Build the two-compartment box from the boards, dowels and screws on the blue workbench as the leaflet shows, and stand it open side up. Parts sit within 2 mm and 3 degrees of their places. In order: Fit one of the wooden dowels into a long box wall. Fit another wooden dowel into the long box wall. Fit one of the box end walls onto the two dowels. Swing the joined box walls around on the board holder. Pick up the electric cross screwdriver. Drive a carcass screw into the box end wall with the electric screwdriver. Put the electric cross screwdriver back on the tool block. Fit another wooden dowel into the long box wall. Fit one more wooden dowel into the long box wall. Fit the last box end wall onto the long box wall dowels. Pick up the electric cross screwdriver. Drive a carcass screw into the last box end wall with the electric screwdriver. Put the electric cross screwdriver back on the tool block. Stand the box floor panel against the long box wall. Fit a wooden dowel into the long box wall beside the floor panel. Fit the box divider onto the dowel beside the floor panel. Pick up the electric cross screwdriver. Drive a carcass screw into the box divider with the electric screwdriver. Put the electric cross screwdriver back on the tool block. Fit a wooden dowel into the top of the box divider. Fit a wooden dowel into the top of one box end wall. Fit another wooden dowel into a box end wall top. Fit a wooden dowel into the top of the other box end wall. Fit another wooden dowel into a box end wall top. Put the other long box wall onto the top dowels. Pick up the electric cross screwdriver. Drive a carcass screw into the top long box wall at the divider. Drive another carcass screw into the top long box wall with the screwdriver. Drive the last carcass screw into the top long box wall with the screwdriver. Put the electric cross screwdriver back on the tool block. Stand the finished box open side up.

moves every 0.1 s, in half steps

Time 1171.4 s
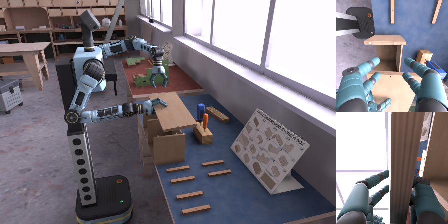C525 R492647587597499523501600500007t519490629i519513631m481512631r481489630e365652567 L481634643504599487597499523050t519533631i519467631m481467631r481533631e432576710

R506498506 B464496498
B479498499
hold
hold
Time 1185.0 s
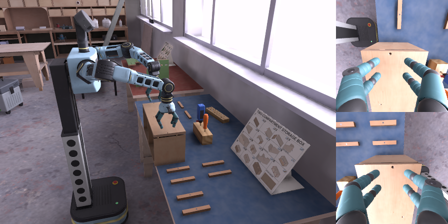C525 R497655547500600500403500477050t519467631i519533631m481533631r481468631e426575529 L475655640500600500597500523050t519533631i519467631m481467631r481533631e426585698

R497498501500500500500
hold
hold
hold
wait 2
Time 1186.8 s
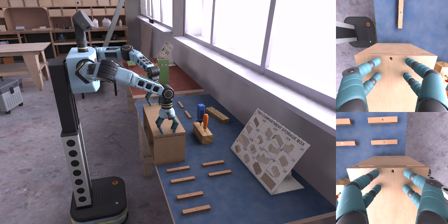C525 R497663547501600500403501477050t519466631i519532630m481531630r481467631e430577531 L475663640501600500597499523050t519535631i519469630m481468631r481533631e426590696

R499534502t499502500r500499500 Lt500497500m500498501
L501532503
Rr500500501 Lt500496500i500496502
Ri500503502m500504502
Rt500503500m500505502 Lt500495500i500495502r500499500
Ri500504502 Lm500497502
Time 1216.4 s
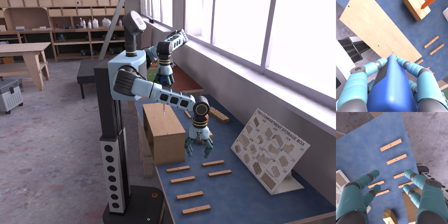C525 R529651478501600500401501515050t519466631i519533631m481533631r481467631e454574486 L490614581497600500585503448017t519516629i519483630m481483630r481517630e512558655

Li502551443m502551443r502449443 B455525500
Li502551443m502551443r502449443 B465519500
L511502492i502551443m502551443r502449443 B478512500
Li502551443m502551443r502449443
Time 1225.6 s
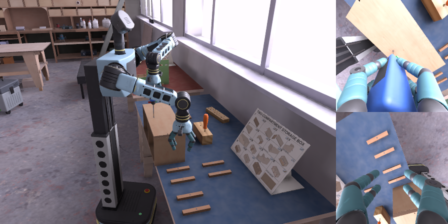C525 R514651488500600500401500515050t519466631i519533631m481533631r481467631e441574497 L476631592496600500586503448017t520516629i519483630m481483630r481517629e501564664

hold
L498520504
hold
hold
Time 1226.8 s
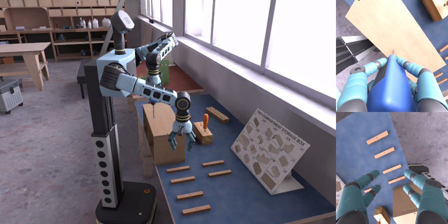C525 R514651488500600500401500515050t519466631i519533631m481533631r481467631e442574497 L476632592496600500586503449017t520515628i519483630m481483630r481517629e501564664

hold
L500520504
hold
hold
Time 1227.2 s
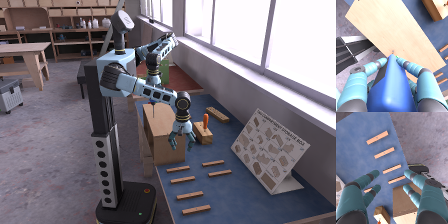C525 R514651488500600500401500515050t519466631i519533631m481533631r481467631e442574497 L476632592496600500586503449017t520515628i519483630m481483630r481517629e501565664

L498520504
hold
L498520504
hold
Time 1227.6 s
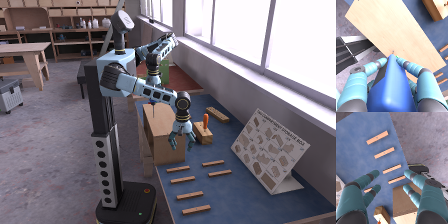C525 R514651488500600500401500515050t519466631i519533631m481533631r481467631e442574497 L476632592496600500586503449017t520515628i519483630m481483630r481517629e501565664

hold
hold
hold
hold
L497506505
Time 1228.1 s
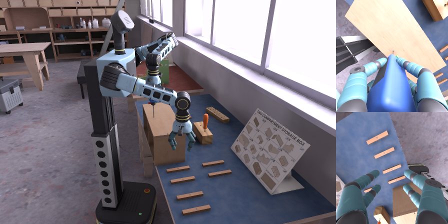C525 R514651488500600500401500515050t519466631i519533631m481533631r481467631e442574497 L476632592496600500586503449017t520515628i519482630m481483630r481517629e501565664

L495492504
L495472504
L497448505
L513426518503502499500
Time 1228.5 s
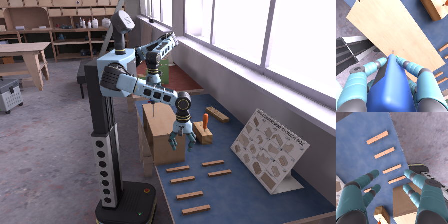C525 R515651487500600500401500515050t519466631i519533631m481533631r481467631e441574497 L476630592496600501585504448017t520515628i519483630m481483630r481517629e501563665

L534418539507500499500
L566430568513498500500
L592448594518494501500
L612468609517484502500
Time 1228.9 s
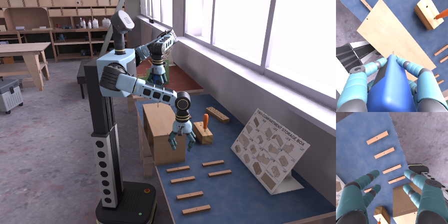C525 R514651488500600500401501515050t519466631i519533631m481533631r481467631e441574497 L485618600496600506586506449017t520515628i519483630m481483630r481517629e501561673

L619486612517470502500
L616510604513454500500
L611532593511440497500
L603552588507430495500
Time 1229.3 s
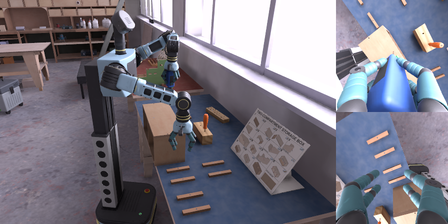C525 R515651488500600500401500515050t519466631i519533631m481533631r481467631e441574497 L502617615493599512593510465017t520515628i519483630m481483630r481517629e502563687

L597564589503426495500
L592570603498426499500
L592572616496428503500
L591570625494428503500
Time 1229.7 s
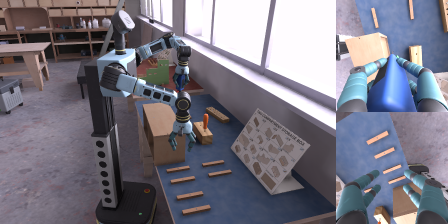C525 R515651488500600500401500515050t519466631i519533631m481533631r481467631e441574497 L520629632489599508599510509017t520515628i519483630m481483630r481517629e501570701

L593568626494426503500e478542579
L592566620495426502500e478538565
L593566614496426500500e481536551
L593566610497426496500e486534538
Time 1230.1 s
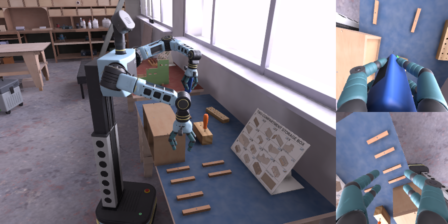C525 R515651488500600500401500515050t519466631i519533631m481533631r481467631e441574497 L535640651485599499587513548017t520515628i519483630m481483630r481517629e497576713

L591566609500424496500
L589564608502424492500
L586566606504424493500
L580566608506424489500
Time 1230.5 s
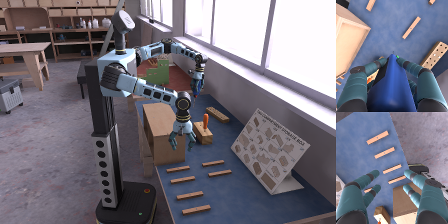C525 R515651488500600500401500515050t519466631i519533631m481533631r481467631e441574497 L551651667489599494560512579017t520515628i519483630m481483630r481517629e496582717

L576566607507426490500
L566562604508432489500
L554556598507440490500
L541544579507452490500
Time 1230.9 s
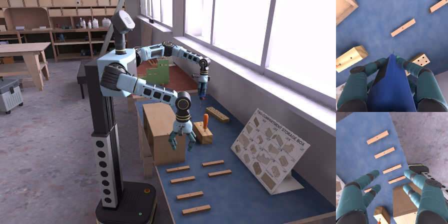C525 R515651488500600500401500515050t519466631i519533631m481533631r481467631e441574497 L563662684496600494526507596017t520515628i519483630m481483630r481517629e496587717

L528530561507464492500
L515518535505478496500
hold
hold
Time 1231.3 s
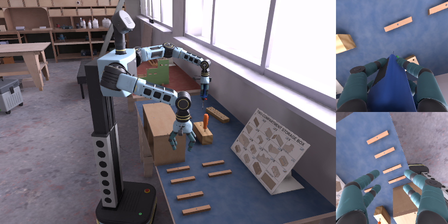C525 R515651488500600500401500515050t519466631i519533631m481533631r481467631e441574497 L567666691499600496510504599017t520515628i519483630m481483630r481517629e497589717

hold
L497496501501500498500
hold
hold
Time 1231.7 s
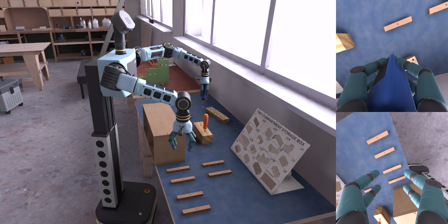C525 R515651488500600500401500515050t519466631i519533631m481533631r481467631e441574497 L567666692500600497510503599017t520515628i519483630m481483630r481517629e497589717

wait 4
L496496498
hold
hold
hold
B501501500
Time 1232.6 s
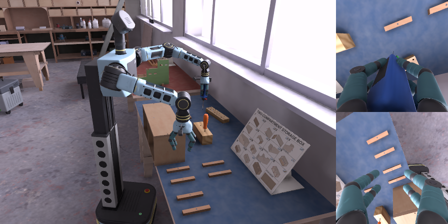C525 R515651488500600500401500515050t519466631i519533631m481533631r481467631e441574497 L567666691500600497510503599017t520515628i519483630m481483630r481517629e497589717

B507506500
B519515500
L502502505 B531524500
B537529500
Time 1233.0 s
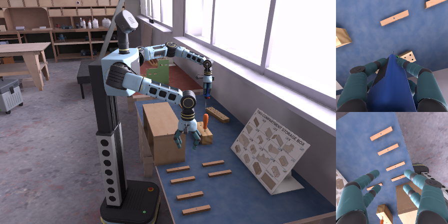C525 R523651493501600500401501515050t519466631i519533631m481533631r481467631e449574502 L575665696500600497510503599017t520515628i519483630m481483630r481517629e504589721

B536529500
B529523500
B517513500
hold
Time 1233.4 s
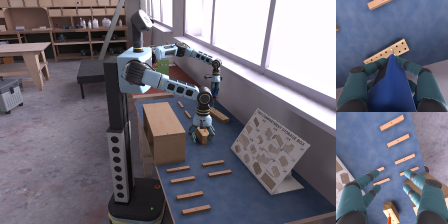C525 R538651502499600499401500515050t519466631i519533631m481533631r481467631e461574509 L590668705499600496510504599017t520515628i519483630m481483630r481517629e517589730

hold
hold
hold
hold
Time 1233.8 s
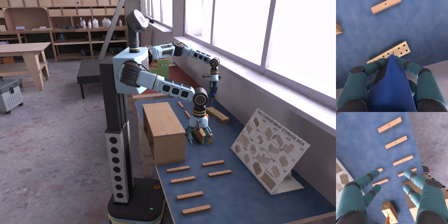C525 R534651499501600500401501515050t519466631i519533631m481533631r481467631e461574509 L586665703500600497510503599017t520515628i519483630m481483630r481517629e517589729

hold
hold
hold
hold
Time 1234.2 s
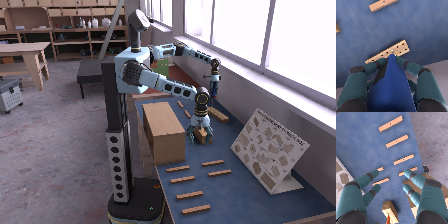C525 R536651500500600500401500515050t519466631i519533631m481533631r481467631e462574509 L588666704500600497510503599017t520515628i519483630m481483630r481517629e517589730

hold
hold
hold
hold
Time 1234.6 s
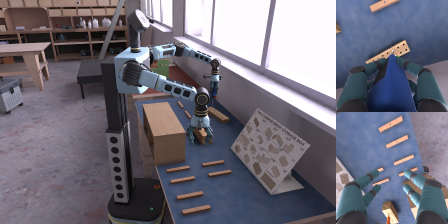C525 R536651500500600500401500515050t519466631i519533631m481533631r481467631e462574509 L588666704500600497510503599017t520515628i519483630m481483630r481517629e517589729

hold
hold
hold
hold
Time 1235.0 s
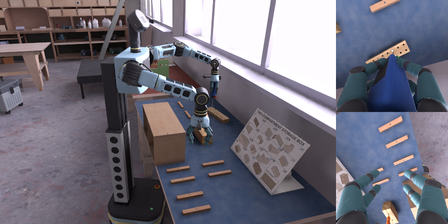C525 R535651500500600500401500515050t519466631i519533631m481533631r481467631e462574509 L587666704500600497510503599017t520515628i519483630m481483630r481517629e517589729

hold
L500510500498500499500
L501520498
L501526498
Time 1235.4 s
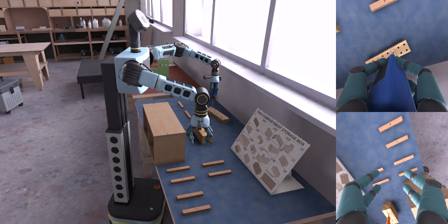C525 R536651500500600500401500515050t519466631i519533631m481533631r481467631e462574509 L588668704500600496510504599017t520515628i519483630m481483630r481517629e518590729

L501520498498500499500
L498514499
L497510501
L497508501
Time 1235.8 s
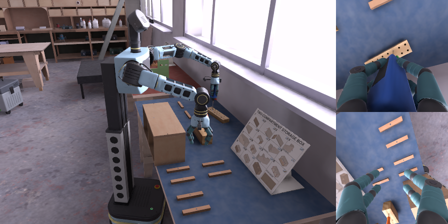C525 R536651500500600500401500515050t519466631i519533631m481533631r481467631e462574509 L588671703500600496510504599017t520515628i519483630m481483630r481517629e518592728

L497508501
L497508501
hold
hold
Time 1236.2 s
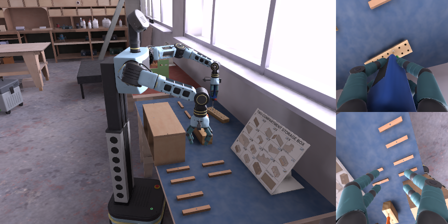C525 R535651500500600500401500515050t519466631i519533631m481533631r481467631e462574509 L588672703500600496510504599017t520515628i519483630m481483630r481517629e518592728

L496504503
hold
L496504503
hold
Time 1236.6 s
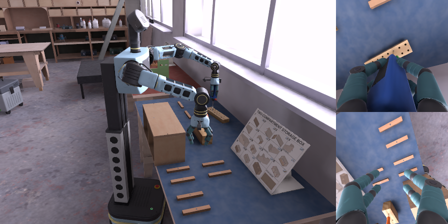C525 R535651500500600500401500515050t519466631i519533631m481533631r481467631e462574509 L588672703501600496510504599017t520515628i519483630m481483630r481517629e518592728

L498502504
hold
L496500503
L496490503
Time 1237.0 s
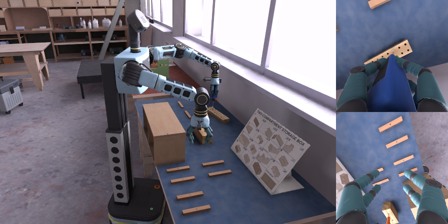C525 R535651500500600500401500515050t519466631i519533631m481533631r481467631e462574509 L588672703500600496510504599017t520515628i519483630m481483630r481517629e518592728

L496478503
L497466501
L496460500
L496458500
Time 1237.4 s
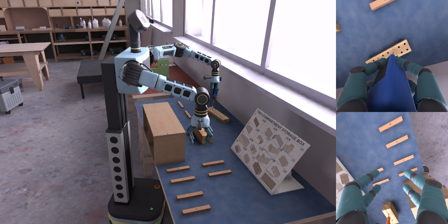C525 R536651500500600500401500515050t519466631i519533631m481533631r481467631e462574509 L588668703500600496510504599017t520515628i519483630m481483630r481517629e518591729

L496458500
L497452501
L497448501
L497446501
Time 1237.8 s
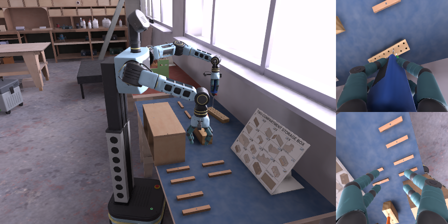C525 R536651500500600500401500515050t519466631i519533631m481533631r481467631e462574509 L588660703500600496510504599017t520515628i519483630m481483630r481517629e517588730

L497450501
L496466500
L496480500
hold
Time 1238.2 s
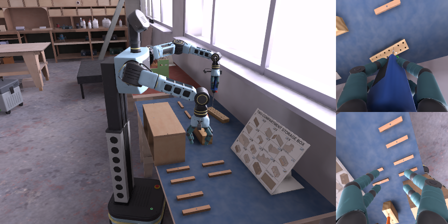C525 R535651500500600500401500515050t519466631i519533631m481533631r481467631e462574509 L588655703500600496510504599017t520515628i519483630m481483630r481517629e516586731

hold
hold
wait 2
L475488479501512507500
L450480457500526516500
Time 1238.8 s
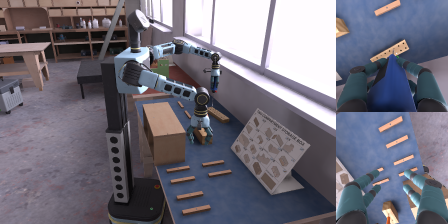C525 R536651500500600500401500515050t519466631i519533631m481533631r481467631e462574509 L587655702498600496513504599017t520515628i519483630m481483630r481517629e516585731

L422466430500542525500
L403454415499552531500
L391444407499554531500e507470483
L389436403500552530500
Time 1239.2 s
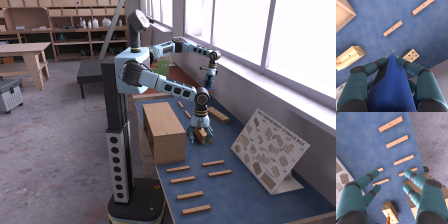C525 R536651500500600500401500515050t519466631i519533631m481533631r481467631e462574509 L574649690484599498535507593017t520515628i519483630m481483630r481517629e516582730

L391432400499544522500
L393428399499538515500
L396426398496532507500
L394426397497528501500
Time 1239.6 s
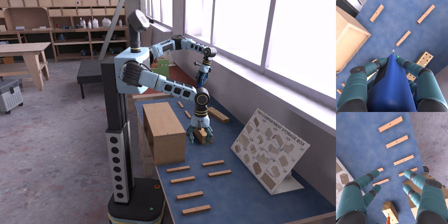C525 R536651500500600500401500515050t519466631i519533631m481533631r481467631e462574509 L555637672475597503556512582017t520515628i519483630m481483630r481517629e516577728

L392428398497524494500
L389430399497522489500
L384432403496522482500
L381434405497524480500e498446467
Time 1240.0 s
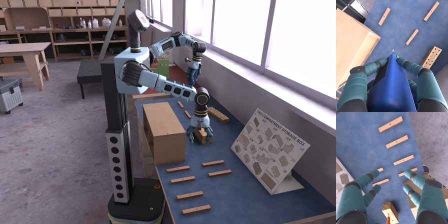C525 R535651500500600500401500515050t519466631i519533631m481533631r481467631e462574509 L540627657482598505566508575017t520515628i519483630m481483630r481517629e516570725

L380440407499534477500e501440448
L381444405502544480500e505438428
L385454398500554487500e511446408
L390464392498558492500
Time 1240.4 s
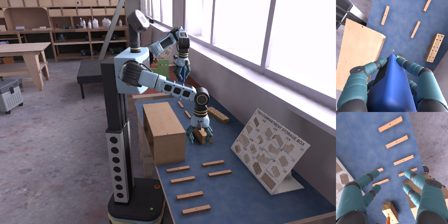C525 R535651500500600500401500515050t519466631i519533631m481533631r481467631e462574509 L519617640497600508584498555016t520515628i519483630m481483630r481517629e516560714

L389476390492554498500
L388484396487546502500t498462472i500551447
L391490411485538506500
L401494430485530506500
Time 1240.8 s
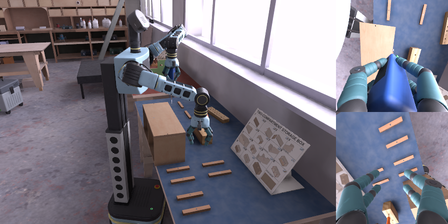C525 R535651500500600500401500515050t519466631i519533631m481533631r481467631e462574509 L502615623498600503595501532015t521514628i519483630m481484630r481516629e518555698

L419496449488522505500
L439498467491514504500
L462498482
hold
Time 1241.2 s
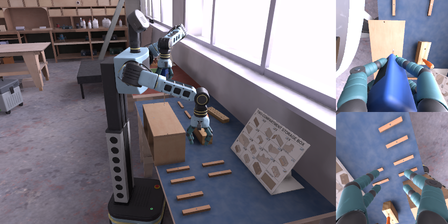C525 R535651500500600500401500515050t519466631i519533631m481533631r481467631e462574509 L492615617497600499597504524015t521514628i519483630m481484630r481516629e518554690

hold
hold
hold
hold
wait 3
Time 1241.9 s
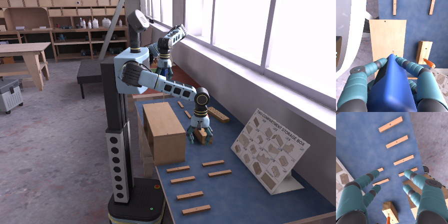C525 R535651500500600500401500515050t519466631i519533631m481533631r481467631e462574509 L492615616496600499597504524015t521514628i519483630m481484630r481516629e518554690

B497503500
B490512500
B479523500
B470534500
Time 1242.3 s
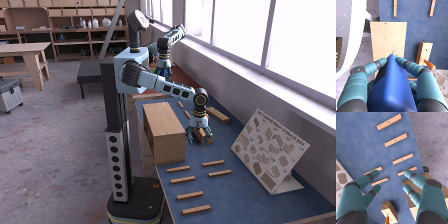C525 R533652503500600500401500515050t519466631i519533631m481533631r481467631e458574514 L490615620495600499597505524015t521514628i519483630m481484630r481516629e514554696

B464540500
B463541500
B467537500
B474529500
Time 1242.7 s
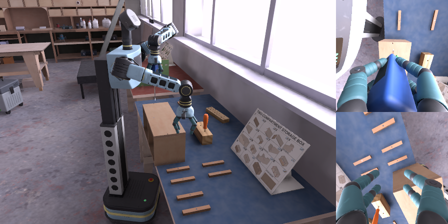C525 R518650525501600499401501515050t519466631i519533631m481533631r481467631e446574532 L475615642496600498597504524015t521514628i519483630m481484630r481516629e502554714

B485517499
hold
hold
hold
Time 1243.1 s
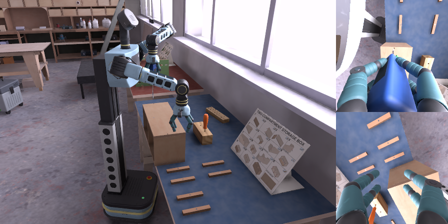C525 R516651528500600500401500515050t519466631i519533631m481533631r481467631e443574537 L473615645496600499597504524015t521514628i519483630m481484630r481516629e499555718

hold
hold
hold
hold
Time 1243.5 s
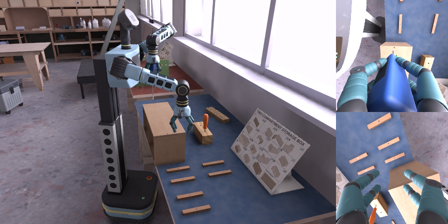C525 R516651528500600500401501515050t519466631i519533631m481533631r481467631e443574537 L473615645496600499597504524015t521514628i519483630m481484630r481516629e499554718

Lt496463473i500552446
hold
hold
hold
